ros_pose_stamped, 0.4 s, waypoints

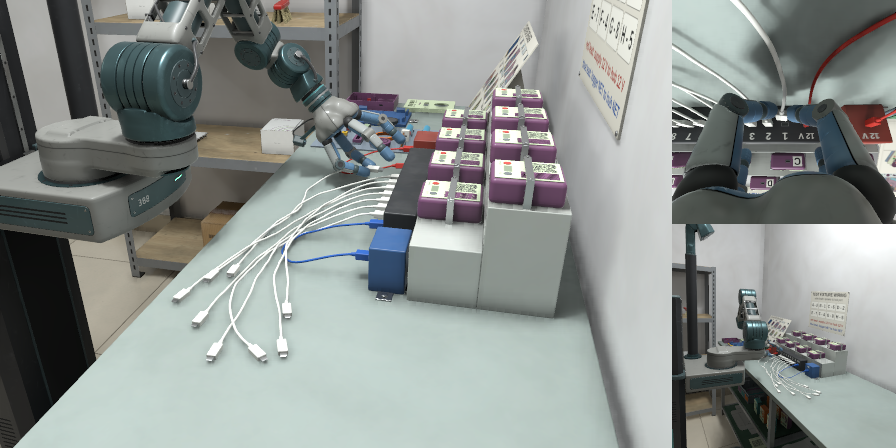R 486 344 856, 68 -1 -73, 52 70 48, 88, tips 0 -25 156, 17 0 157, 0 82 158, -87 0 158. Base. Camera 743 -795 1276, -26 86 -44, 96 28 -1
pose: {position: {x: 0.4860, y: 0.3444, z: 0.8558}, orientation: {x: 0.359, y: 0.858, z: 0.138, w: 0.341}}
gripper: {position: 0.0879}
thumb: {thumb_x: 0.0000, thumb_y: -0.0246, thumb_z: 0.1561}
index: {index_x: 0.0168, index_y: 0.0000, index_z: 0.1573}
middle: {middle_x: 0.0000, middle_y: 0.0824, middle_z: 0.1577}
ring: {ring_x: -0.0872, ring_y: 0.0000, ring_z: 0.1575}
base: {forward: 0.0000, left: 0.0000, turn_left: 0.000}

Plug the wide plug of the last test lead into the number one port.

pose: {position: {x: 0.4939, y: 0.3461, z: 0.8547}, orientation: {x: 0.359, y: 0.857, z: 0.129, w: 0.347}}
gripper: {position: 0.0725}
thumb: {thumb_x: 0.0000, thumb_y: -0.0164, thumb_z: 0.1530}
index: {index_x: 0.0074, index_y: 0.0000, index_z: 0.1530}
middle: {middle_x: 0.0000, middle_y: 0.0825, middle_z: 0.1576}
ring: {ring_x: -0.0873, ring_y: 0.0000, ring_z: 0.1574}
